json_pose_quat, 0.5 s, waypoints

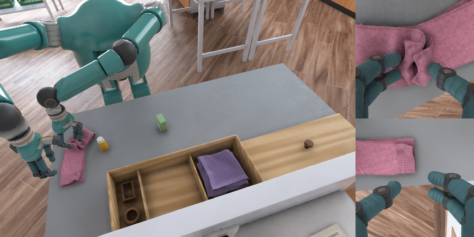R 621 -269 152, 0 0 -100, 100 -6 0, 33, tips 0 -26 146, 12 24 146, -12 25 147. L 450 -243 43, 4 -7 -100, 81 -58 7, 32, tips 0 25 146, 12 -25 147, -12 -24 146. Base. Camera 1089 50 767, -64 16 -75, 30 95 -5
{"right": {"position": [0.621, -0.269, 0.152], "rotation": [0.000, -0.727, -0.687, 0.000], "gripper": 0.033, "thumb": [0.000, -0.026, 0.146], "index": [0.012, 0.024, 0.146], "middle": [-0.012, 0.025, 0.147]}, "left": {"position": [0.450, -0.243, 0.043], "rotation": [0.039, 0.888, 0.458, 0.004], "gripper": 0.032, "thumb": [0.000, 0.025, 0.146], "index": [0.012, -0.025, 0.147], "middle": [-0.012, -0.024, 0.146]}, "base": [0.000, 0.000, 0.000]}

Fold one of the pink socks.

{"right": {"position": [0.622, -0.269, 0.152], "gripper": 0.032, "thumb": [0.000, -0.025, 0.146], "index": [0.012, 0.024, 0.147], "middle": [-0.012, 0.024, 0.147]}, "left": {"position": [0.476, -0.262, 0.058], "rotation": [0.037, 0.889, 0.456, 0.005], "thumb": [0.000, 0.025, 0.145]}}
